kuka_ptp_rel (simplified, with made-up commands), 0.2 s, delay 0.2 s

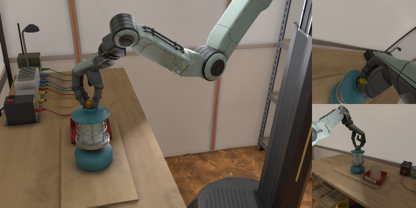R joints -37 33 89 -33 -102 52, 650 299 241, 0 1 -100, 88 -47 0, 19, tips 19 36 149, 31 75 150, 8 74 150, -13 52 67. Torso joints 655. Base. Camera 406 1183 698, 4 -89 -46, -100 -6 2

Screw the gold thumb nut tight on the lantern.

PTP_REL {A1 0.00, A2 -0.32, A3 0.61, A4 0.09, A5 0.42, A6 -0.85}
GRIP(21.3)
SET_thumb({thumb_x -0.6, thumb_y -4.8, thumb_z 0.6})
SET_index({index_x 0.4, index_y 3.0, index_z 0.5})
SET_middle({middle_x 0.0, middle_y 2.6, middle_z 0.5})
